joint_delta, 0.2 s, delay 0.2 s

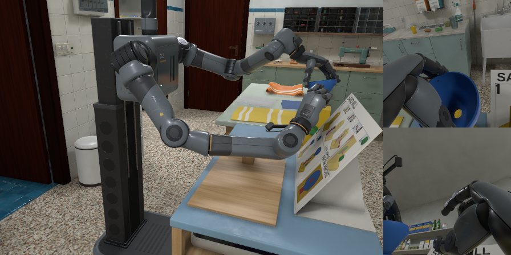R joints 33 15 -13 60 -17 54 68, 701 -83 263, 46 89 4, 16 -13 98, 24, tips 17 18 123, 26 74 124, 6 43 75, -13 40 67. L joints 58 40 -39 97 28 -82 87, 721 106 282, 32 -33 -89, -87 -48 -13, 96, tips 16 15 120, 29 -106 124, 6 -104 125, -17 -98 121. Torso joints 619. Base. Camera 573 -1086 469, -28 90 -33, 95 30 2

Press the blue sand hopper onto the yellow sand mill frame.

R500500500501500500500499t500500500i500500500m500500500r500500500 L578491470374579450370492t499489502i499515504m500507501r500500500 B500500500
